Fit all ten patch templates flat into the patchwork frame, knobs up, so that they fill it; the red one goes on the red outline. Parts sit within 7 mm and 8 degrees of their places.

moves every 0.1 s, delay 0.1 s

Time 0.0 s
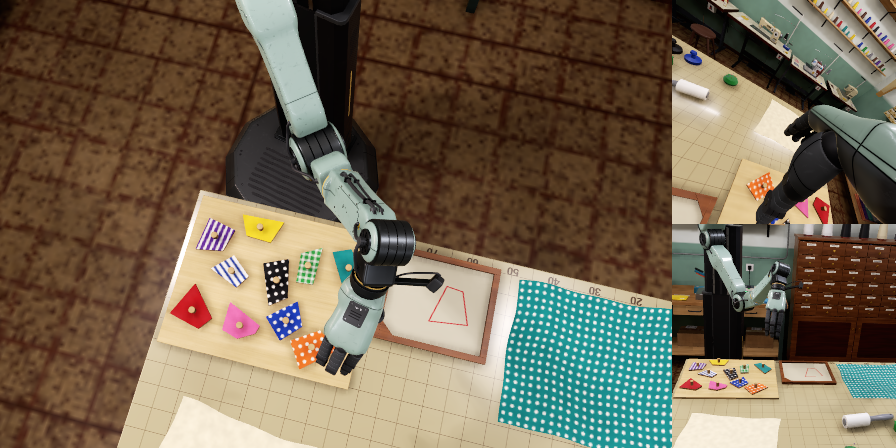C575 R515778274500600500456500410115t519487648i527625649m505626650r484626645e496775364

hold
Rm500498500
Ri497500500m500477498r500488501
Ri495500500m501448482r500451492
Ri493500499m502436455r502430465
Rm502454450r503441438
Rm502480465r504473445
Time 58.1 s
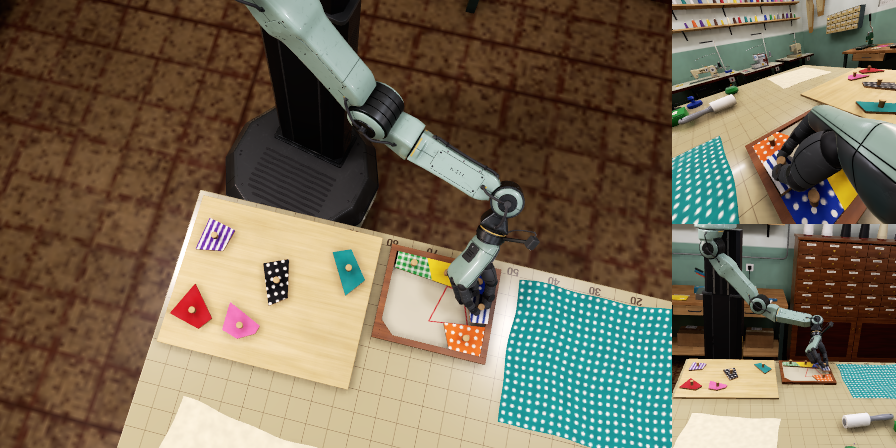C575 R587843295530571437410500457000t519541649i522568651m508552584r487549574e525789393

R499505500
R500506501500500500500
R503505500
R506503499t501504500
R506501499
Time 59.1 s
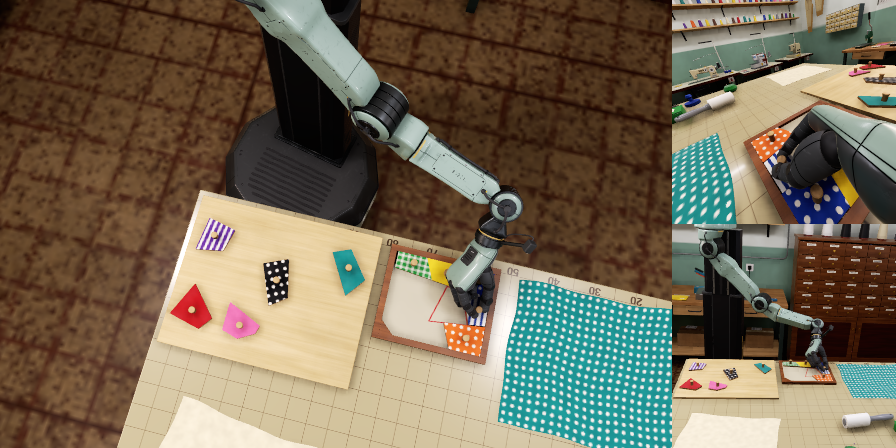C575 R588846295530571436409500458000t520542649i522569651m508552584r487549574e528785391

R500500500t499500500i500501500
Rt500499500
Ri500501500
Rt500498500i500501500
R500498499t500498500i500502500
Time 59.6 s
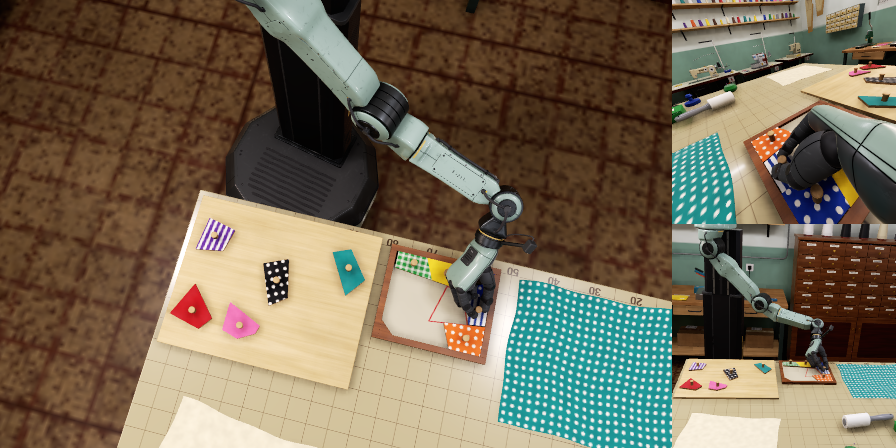C575 R588847295530571436409500458001t521541649i522570651m508552584r487549574e528785391

R500497500t499494500i499505500m500500501r500500501
R500495500t500493500i499507500m500500503r500499503
R500489500t499491500i498509500r500499504
R499483500m500500503r500499504
R494481502500501500500i499504499m500500503
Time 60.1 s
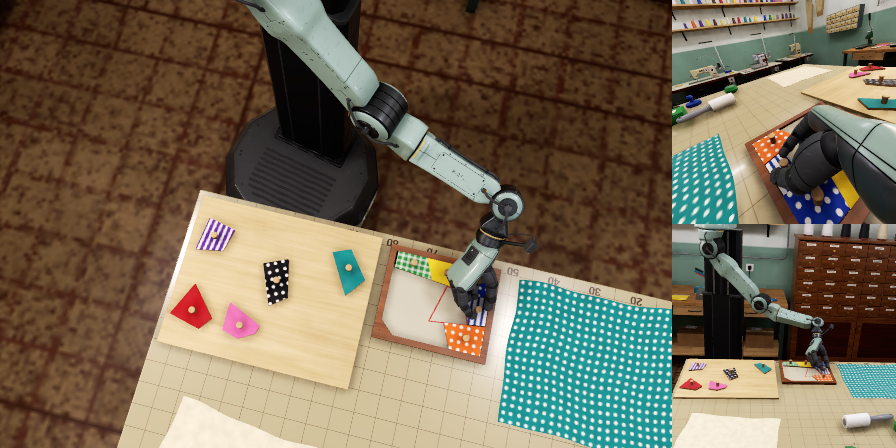C575 R588844295530571436409500458013t520533649i521578651m508552586r487549577e527786391

R488482504500503500500
R479487508499504500500r500500501
R469490511499505500500
R460495514500507500500
R454499516500508500500
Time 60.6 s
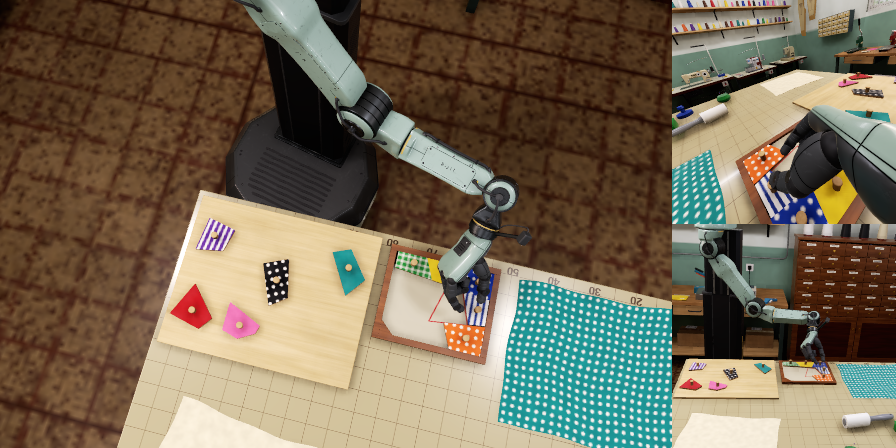C575 R579835298526571435407500462018t519530649i520582650m508552589r487548580e519795396

R451501517499508500500
R451501517499508501500
R451500516500509501500
R452500516500509501500
R452501517499509501500
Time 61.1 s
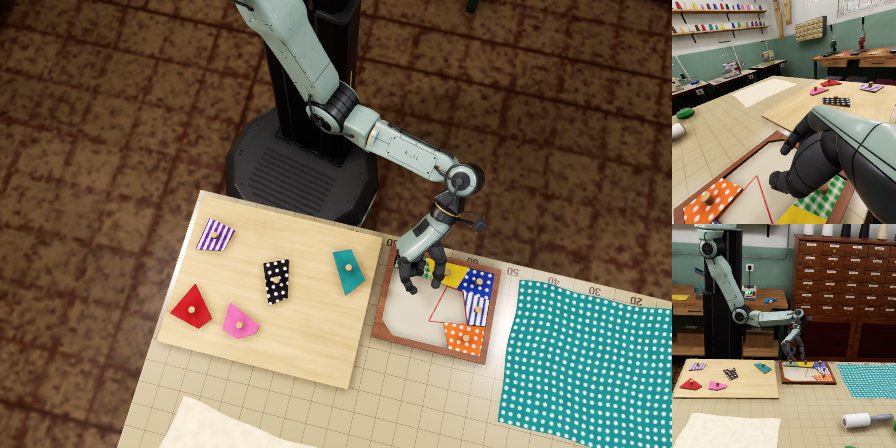C575 R552835308517571432403500476018t519530649i520582650m508552589r487548580e501807405

R451501517499509500500
R451501517500509500500
R452501517500508501500
R457500514500508501500
R465501512500507501500
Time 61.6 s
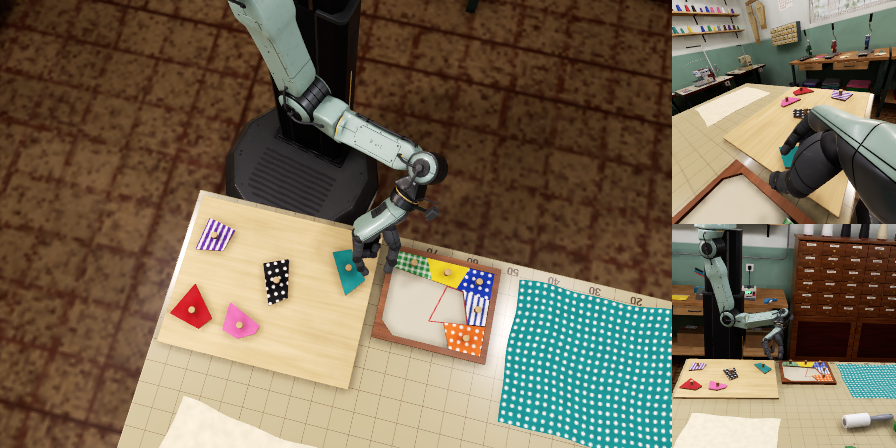C575 R525835318506571430400500491018t519530649i520582650m508552589r487548580e485814415

R475507508500505501500
R484513505
R492509503500502500500
hold
hold
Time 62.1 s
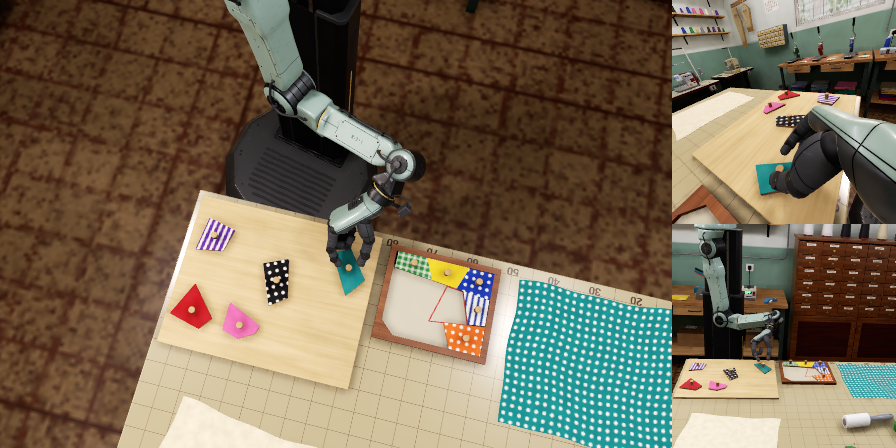C575 R512838322501571430400500499018t519530649i520582650m508552589r487548580e478816420

hold
R500509496t500505499i500498500
R500518492t500507499i500496500
R500517494499499500500t500506500
R500511498i500496500
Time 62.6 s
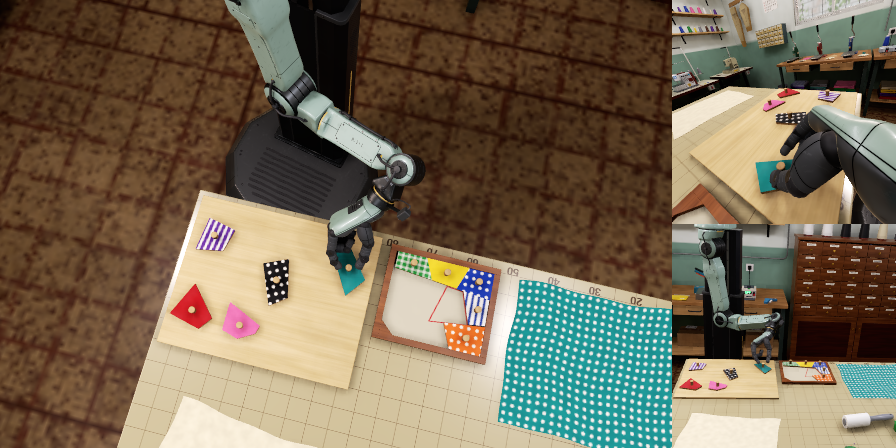C575 R512842320500571430400500499013t519533648i520580650m508552589r487548580e478816419

R499506501500500500500t500503500i501496500
Rt500504500i501496500
Rt500504500i501496500
Rt500504500i500496500
Rt500504500i500496500
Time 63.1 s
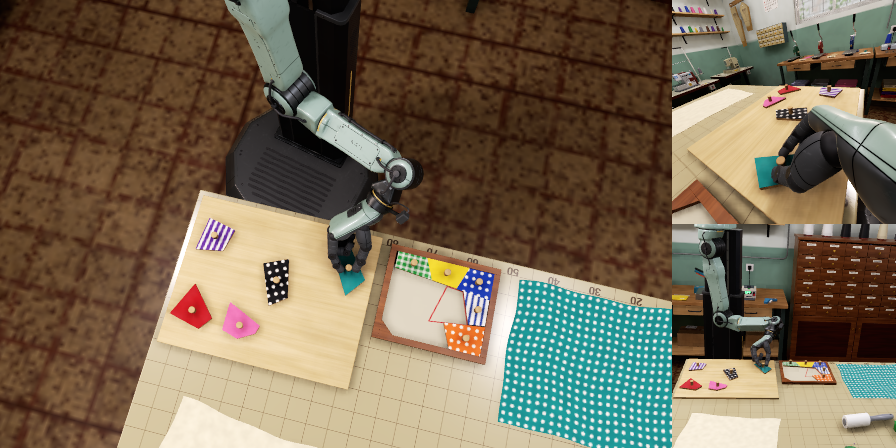C575 R512845320501571429400500499005t520539649i521574650m508552589r487548580e478816419

Rt500505500i500496500
Rt499500500i500499500
Rt500503499i500497499m500500499r500500499
R500499500m500500497r500501497
R500494500t500505499i500496499m500500496r500500497
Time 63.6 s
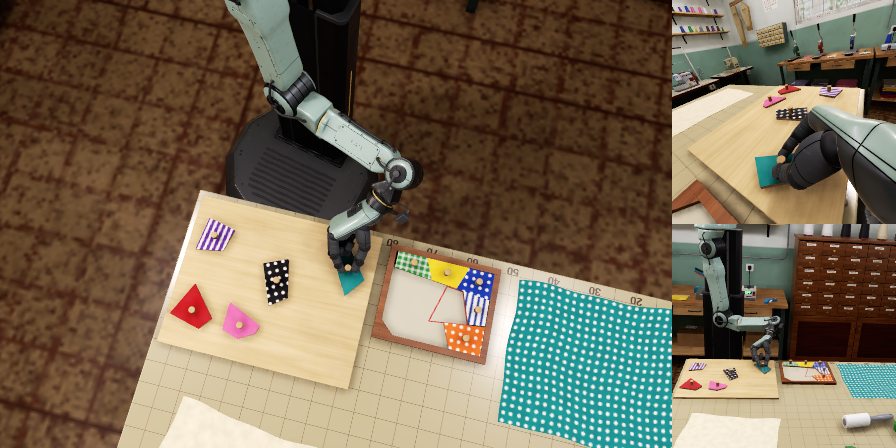C575 R512845320501571429400500499001t520542649i521571650m508552589r487548580e478816419

R501488500r500500497
R503482498500498500500m500500497r500500497
R506479495500496500500i501496499r500501498
R510479491500493500500
R515482487500489501500
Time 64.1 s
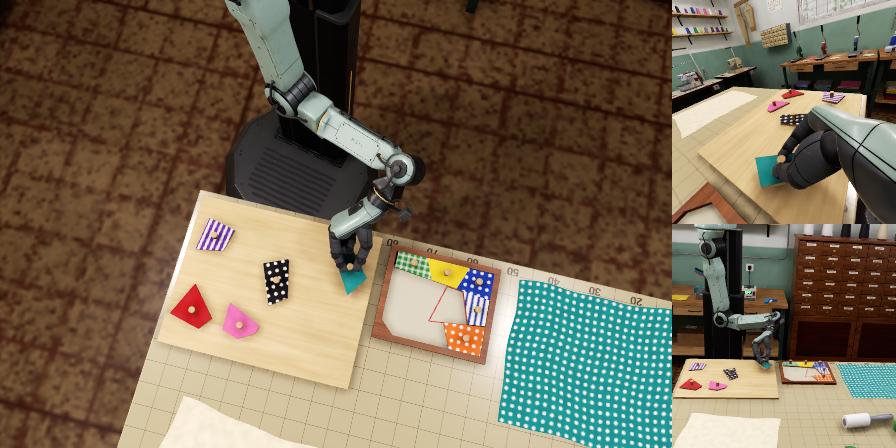C575 R514838319503571429400500496000t519543649i521571650m508552584r487549575e478816419

R519490484500486500500
R522497481500484500500
R523500480499483500500
R523500480499483500500
R523500480500483499500
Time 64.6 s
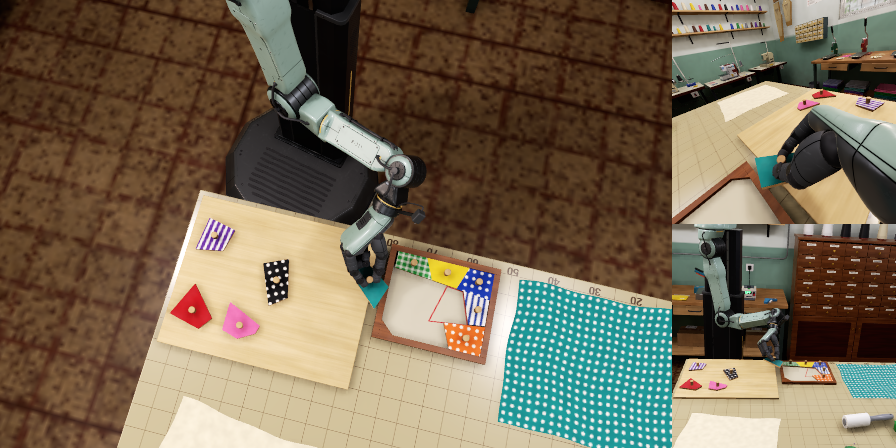C575 R525833309521571433405499469000t519543649i522571650m508552584r487549574e480815417

R524500480500483499500
R523500480499483500500
R523500480500482500500
R523500479500482499500
R524500479499483499500
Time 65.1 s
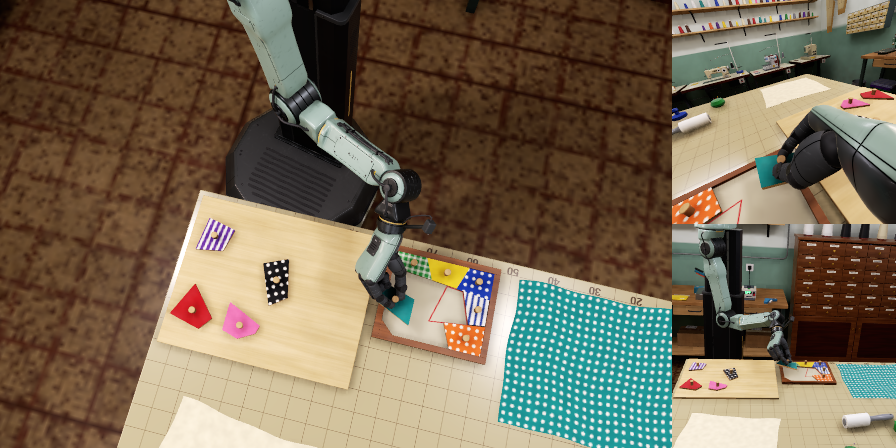C575 R539833298541572444420499440000t519543649i522571650m508552584r487549574e481815413

R524501479500483499500
R523501479500483500500t502503499i500496499
R521506482500485500500
R517511485500488499500
R512514489500491499500
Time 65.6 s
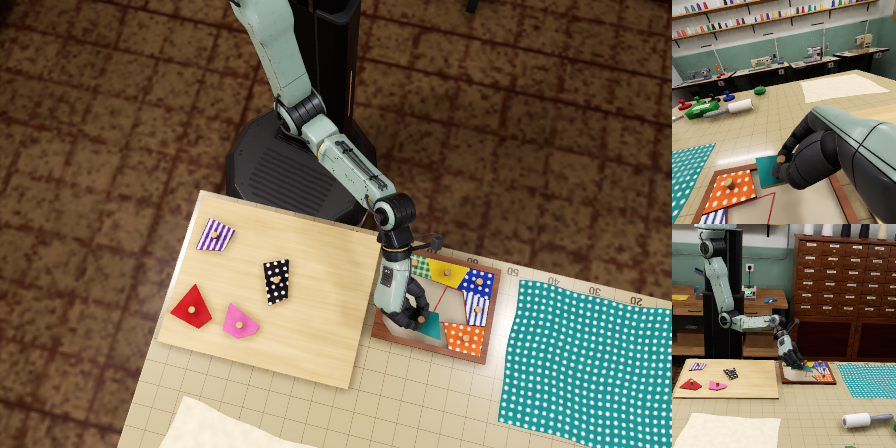C575 R553834287557572460443500418000t520543649i521571650m508552584r487549574e484812404

R508514493500494499500
R503512498
R500509500500499500500
hold
hold
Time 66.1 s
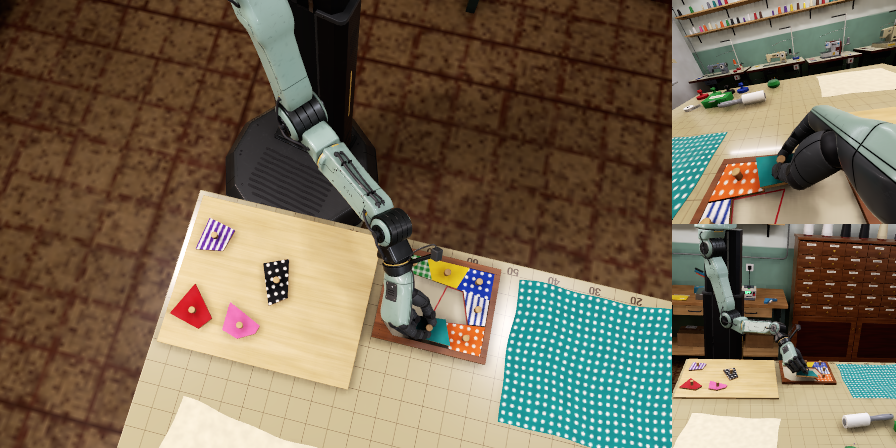C575 R557841284561571466451500413000t520542649i521571650m508552584r487549574e485811402

hold
R499504499
R497508498500499500500
R497507498
R499506500
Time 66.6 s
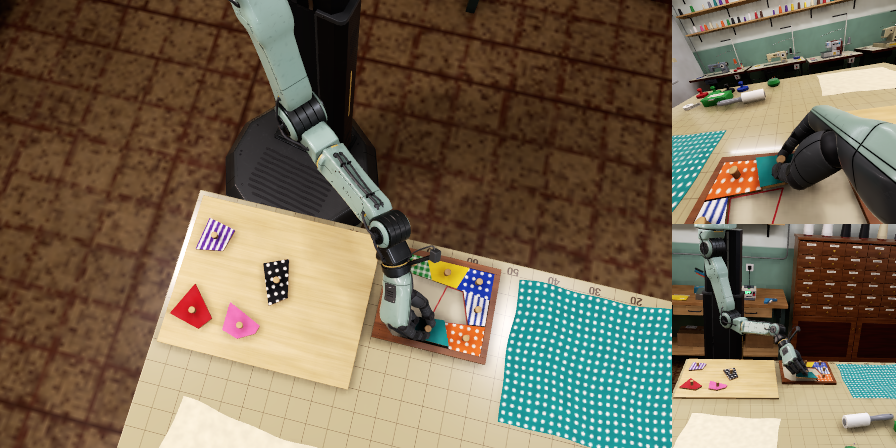C575 R557843283562571466452500412000t520542649i521571650m508552584r487549574e485811401

R500506501
R501506500
R502504497t500504499
R504502496
R503502497
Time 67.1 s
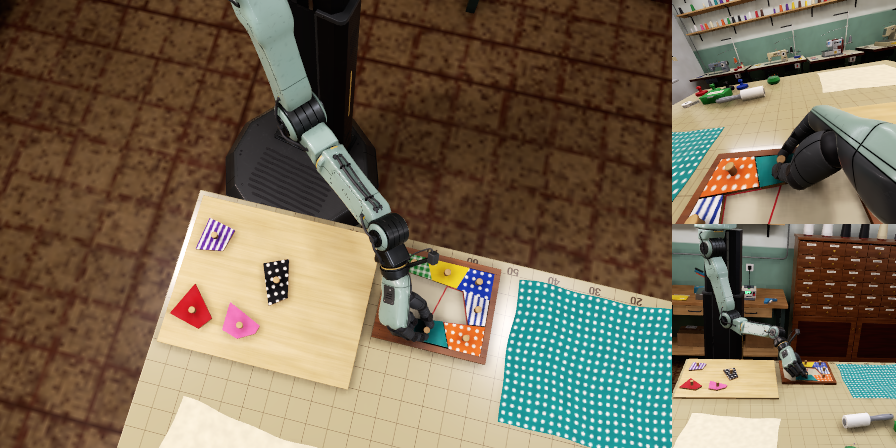C575 R557846283562571466452500412000t520542649i521571650m508552584r487549574e485811401

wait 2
R500500500t500503499i501498499
Rt500501500i500499500
R500499500t500499500i500501500
hold
Rt500499500i500501500
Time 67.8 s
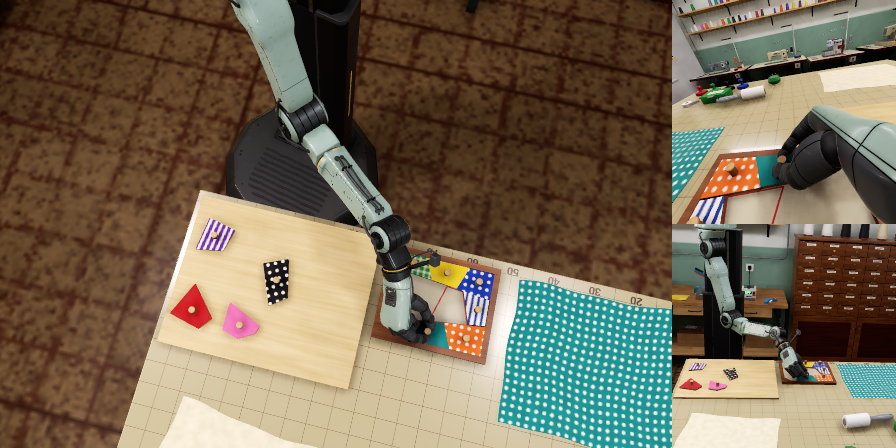C575 R558846282562571466452500412000t520542649i521571650m508552584r487549574e485811400

R500499500t500499500i500501500
R500497500t500497500i499503500
R500495500t500493500i499506500m500500502r500500502
R500489500t500491500i499509500m500500503r500499503
R499483501t500492500i499508500r500499504
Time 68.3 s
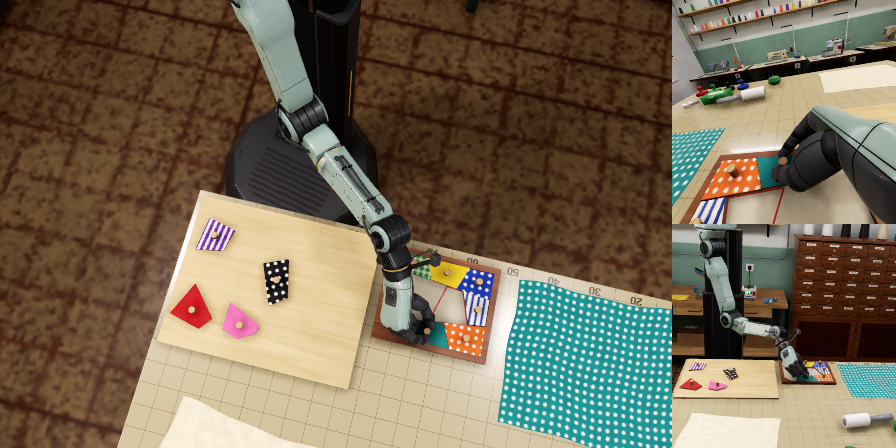C575 R558845282562571466452500412006t520538649i521574650m508552584r487549575e485811400

R495481501500502500500m499500503
R490483501500505500500r500500502
R482486503500508500500m500500502
R473491504500511500500
R465496505500514500500m500500501
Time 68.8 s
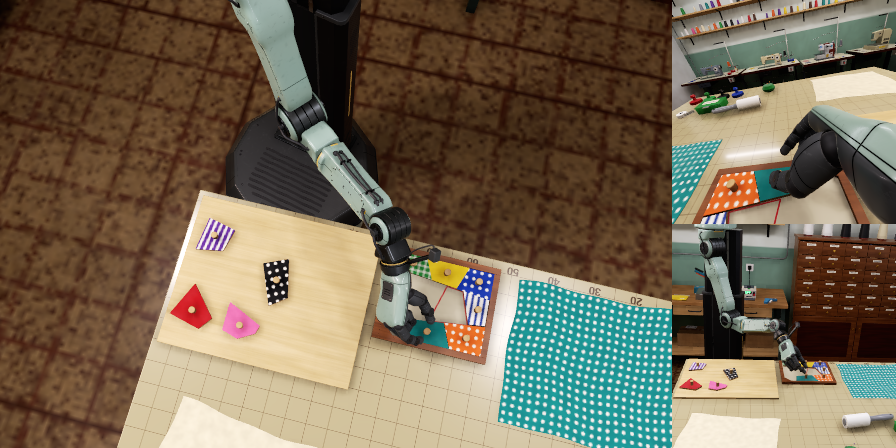C575 R553836283559571462446500416018t520531649i520582650m508552588r487548579e484811402

R460499506499516500500
R459500506499517500500
R459501505500518500500
R458501505500518500500
R458501505500518500500
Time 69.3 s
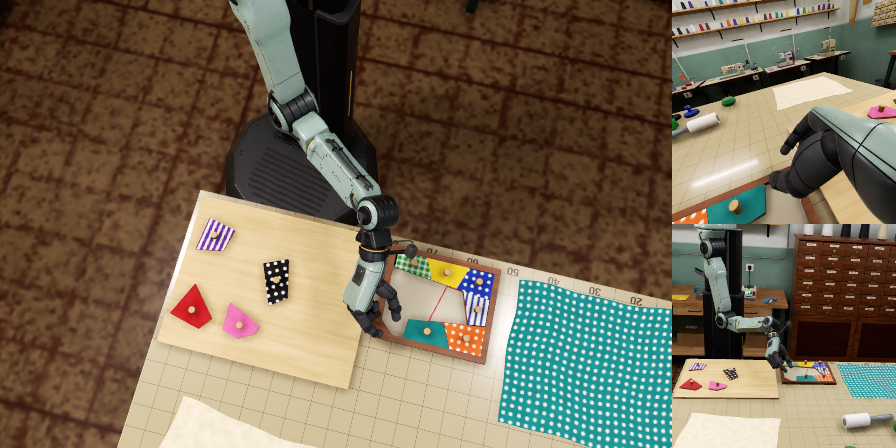C575 R531835285545571446423500436018t520530649i520582650m508552589r487548579e479814409

R458501506500518500500
R458500505500518500500
R459501505500518501500
R459501505500518501500
R458501504500518500500
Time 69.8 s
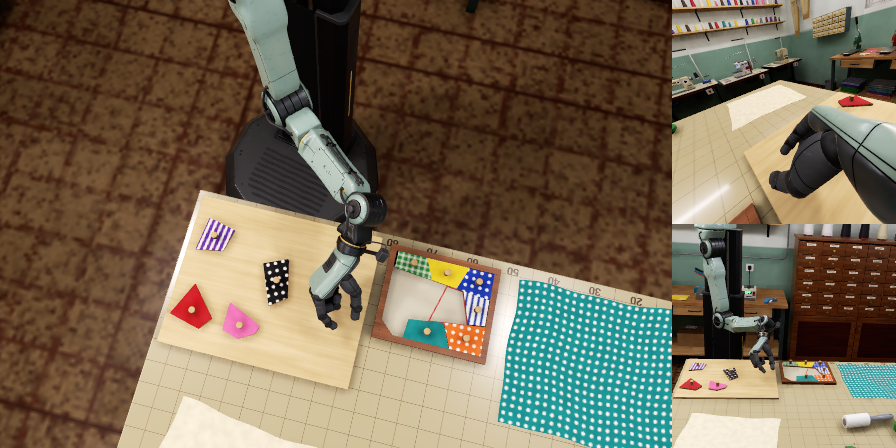C575 R507835288525570433406500465018t520530649i520582650m508552589r487548579e476815412

R458501504501518500500
R458501504501518501500
R459500504500518501500
R459501504500518501500
R459501504500518501500
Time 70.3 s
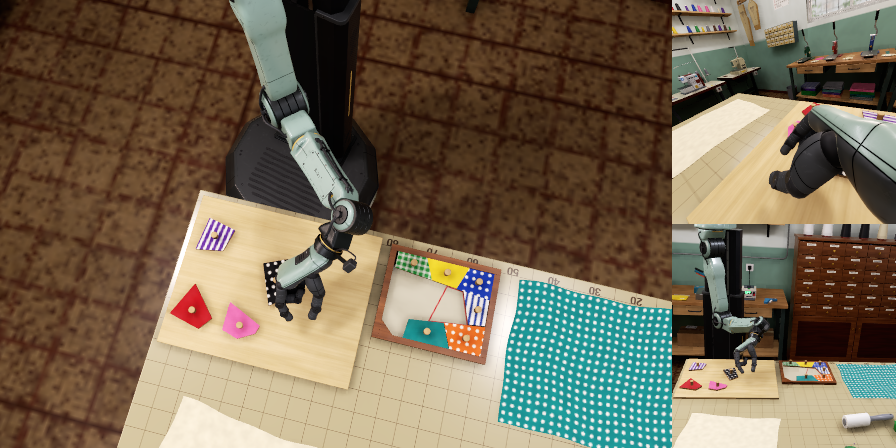C575 R483835291502570429400501498018t520530649i520582650m508552589r487548579e475815410

R458501504500518500500
R458500504500518500500
R459500503500518500500
R459500503501518501500
R459500503501518501500
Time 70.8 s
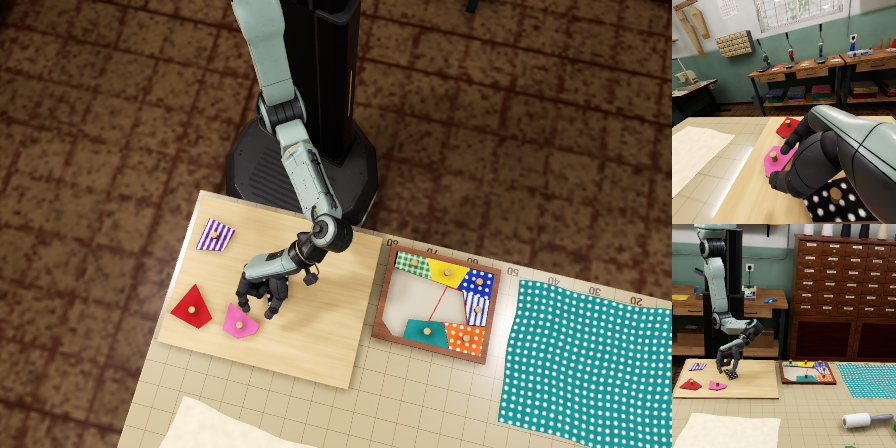C575 R459835293479570432405501531018t520530649i520582650m508552589r487548579e473814405

R459500503500518500500
R458500503500518500500
R459500502500517501500
R464500502500516501500
R471501502500513500500
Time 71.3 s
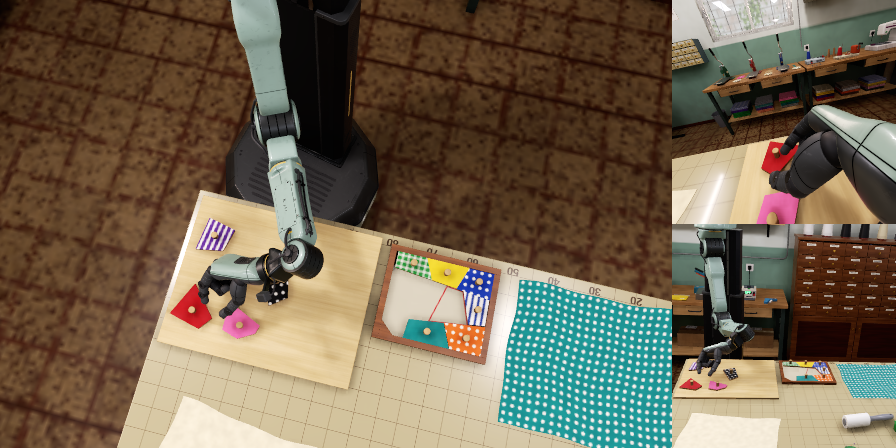C575 R434835296457570443421501561018t520530649i520582650m508552589r487548579e471811396

R479507501500509500500
R487512501501506500500
R494508501
R499502501500501500500
R500500500
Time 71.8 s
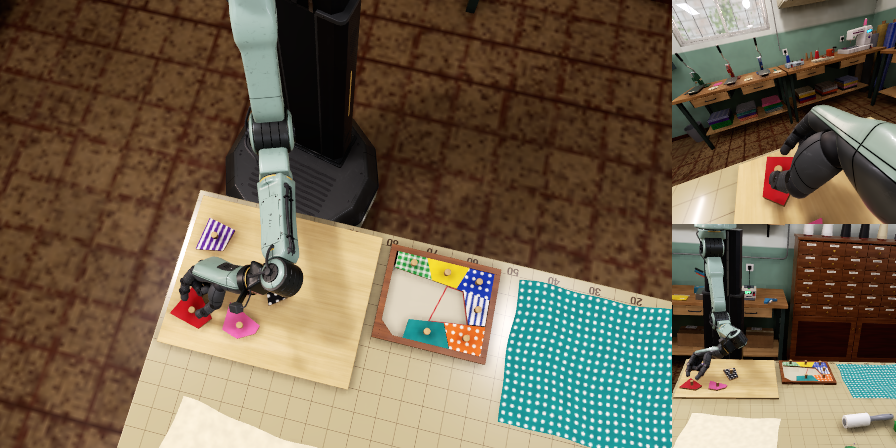C575 R424839297448570451431500573018t520530649i520582650m508552589r487548579e469809390

hold
R499501499t500502500i500497500
R497508496t500506500i501494500
R495515493500499500500
R496515495t500505500i501494500
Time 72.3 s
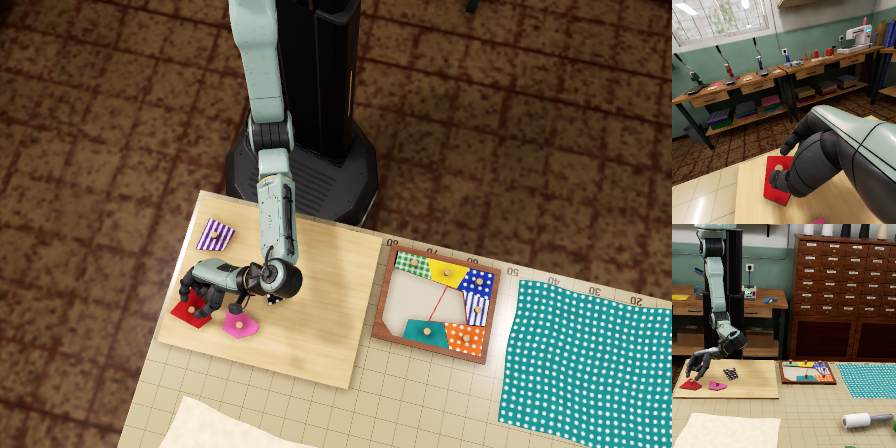C575 R423840296448570451432500573014t520532649i520580650m508552589r487548579e468809389

R499510498t499504500i500494500
R500505500t499505500i500494500
Rt500505500i501494500
Rt500505500i501494500
Rt500501500i500497500
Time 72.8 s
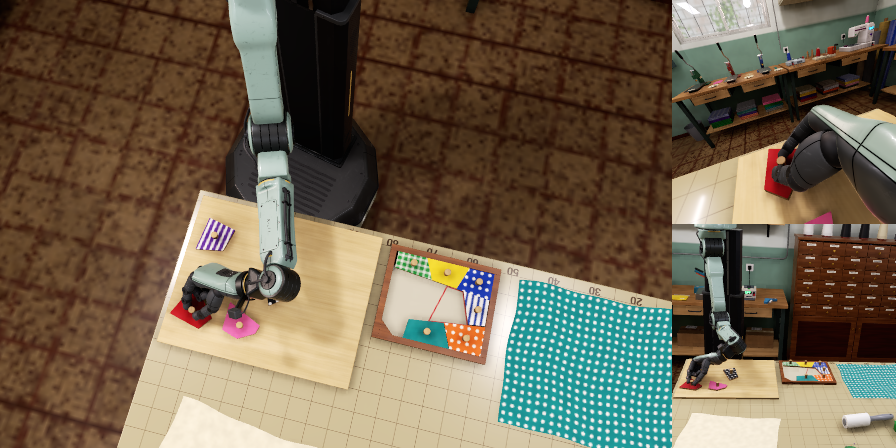C575 R422845295449570451431500572002t519540649i521571651m508552589r487548579e468808388

Rt500503498i500496498m500500499r500500499
Rt501504498m500500497r500500497
Rt501507499i501495499m500500496
Rr500500497
R500499500
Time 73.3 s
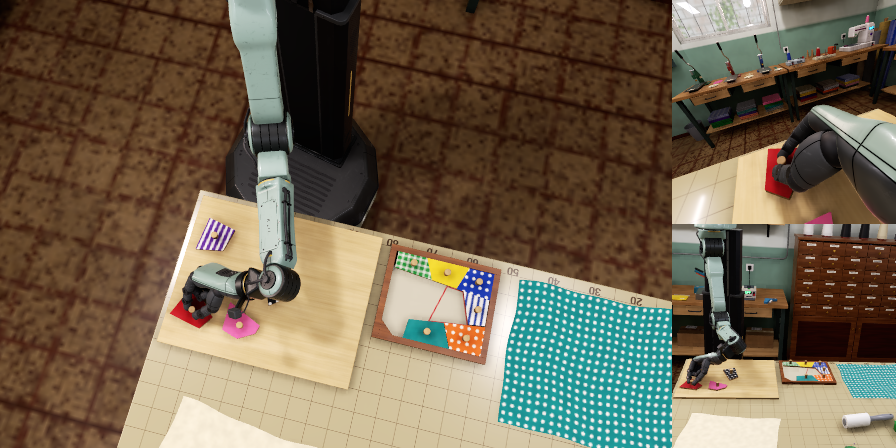C575 R422845295449570451431500572000t519541648i522569650m508552587r487549577e468808388

R500494500i501494498m500500498r500501498
R501489500501500501500
R505483501501498501500
R511478501500495500500
R520478502500492500500
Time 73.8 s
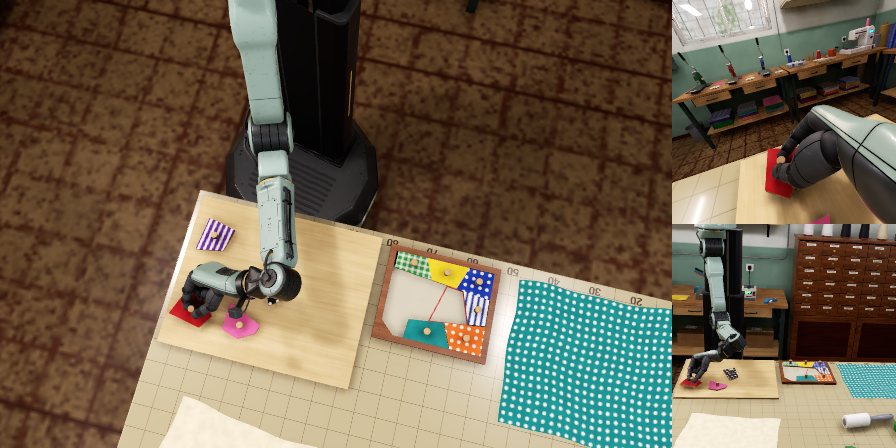C575 R423840295449570451430499571000t519542649i522569651m508552584r487549574e468809389

R528482502500489500500
R536491502500485500500
R541498503500483500500
R543501503499482500500
R543500503499481500500
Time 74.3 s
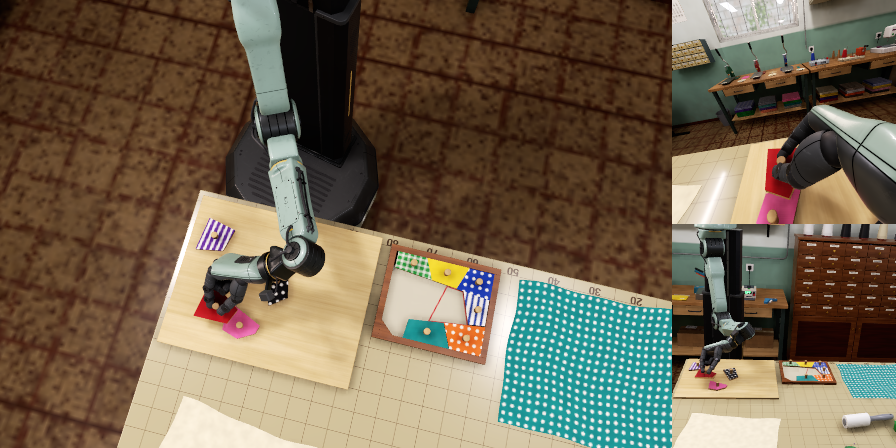C575 R440833295462571440415499553000t519542649i522569651m508552584r487549574e472812398

R543500503500481500500
R543501502500482500500
R543501502500482500500
R543500502500481500500
R543500502500481499500
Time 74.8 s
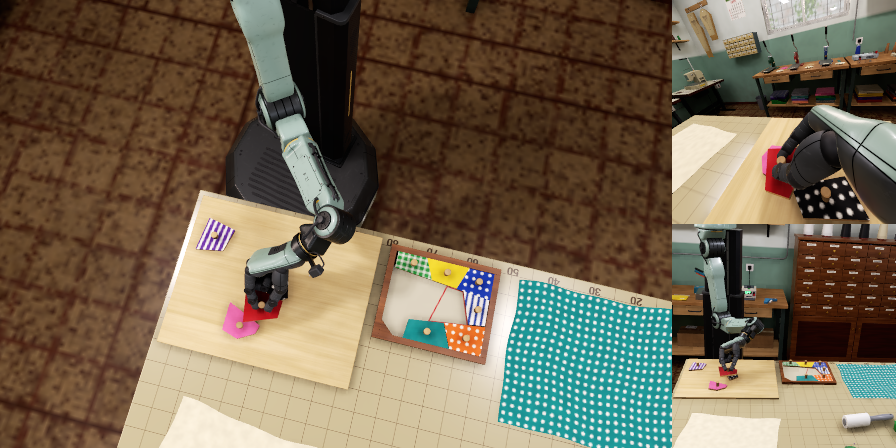C575 R466833296485570430402499520000t519542649i522569651m508552584r487549574e473815410

R543500501500481499500
R543501501500481499500
R543500501500482499500
R543500501500482500500
R543500501500481500500
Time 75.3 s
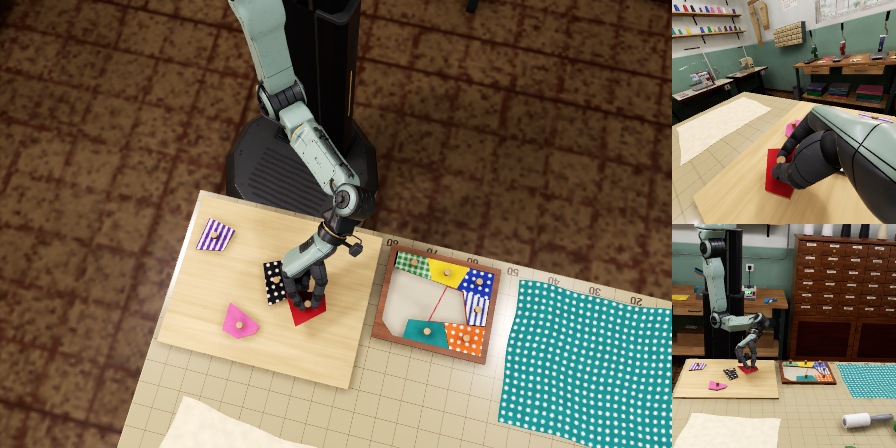C575 R491833297511571430401500485000t519542649i522569651m508552584r487549574e473816416

R543501501500481499500
R543501501500481499500
R543500500500481499500
R543500500500481499500
R543500500500481499500
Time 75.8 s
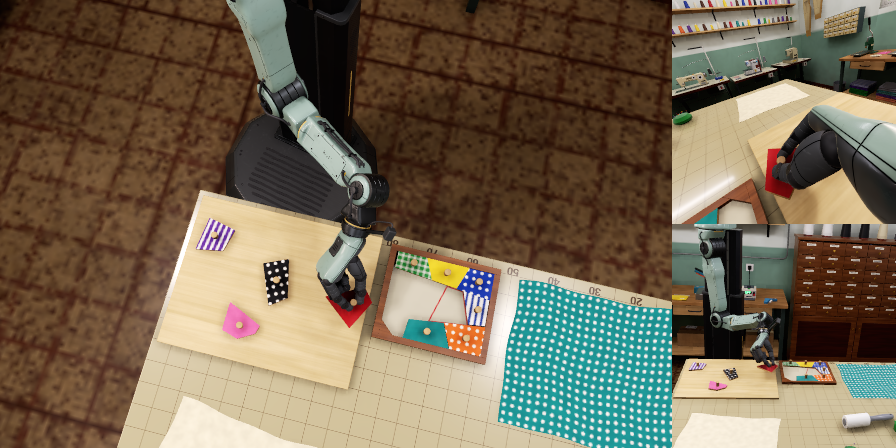C575 R517833297534571438413499451000t519542649i522569651m508552584r487549574e474816418

R543500500500481499500
R543500499500482499500
R544500499500482499500
R544500499500481499500
R544500499500481500500
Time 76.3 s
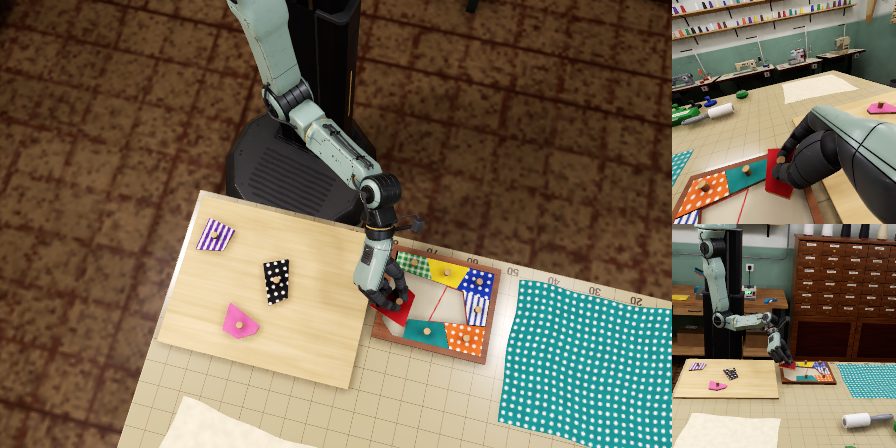C575 R543833298554571454435500424000t519542649i522569651m508552584r487549574e477816415

R544499499500481500500
R543501499500482499500
R538506498500484499500
R532511498500486499500
R522514499500490499500
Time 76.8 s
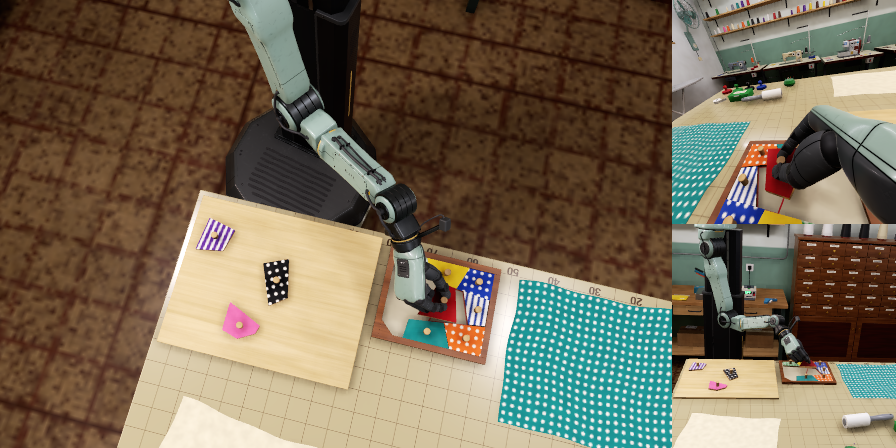C575 R567835298566571475465500406000t519542649i522569651m508552584r487549574e483813407

R513514499500494500500
R506511499
R501507499
R499504500
hold
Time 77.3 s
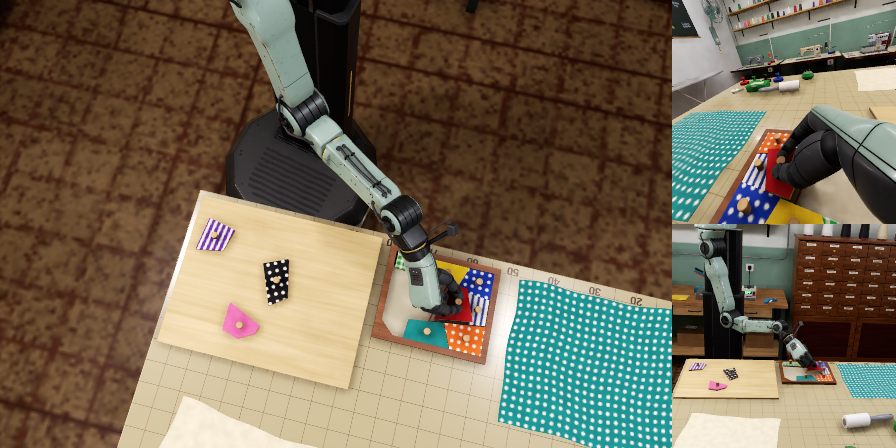C575 R574841298568571482475500403000t519542649i522569651m508552584r487549574e486812405

hold
R494503499500501499500
R490506498501503500500
R492506499
R497505500
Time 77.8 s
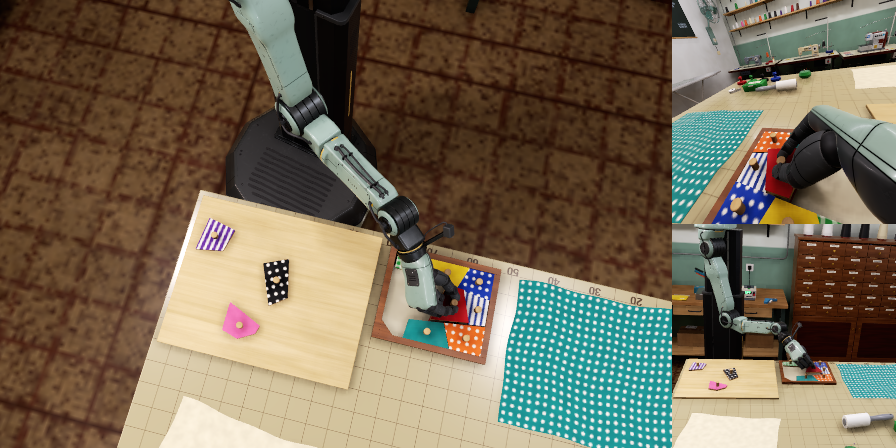C575 R572843298568571481473500404000t519542649i522569651m508552584r487549574e485812406

R500506500
R501506500
R504505498
R507502497
R506501498
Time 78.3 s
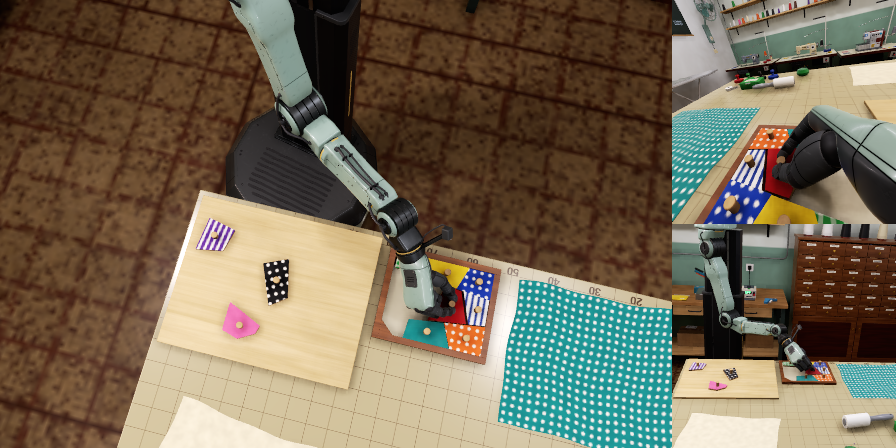C575 R572846297568571481472501404000t519542649i522569651m508552584r487549574e485812405

R502501499
hold
hold
Rt501504499i500497499
Rt500501500i500499500
R500499500t500499500i500501500
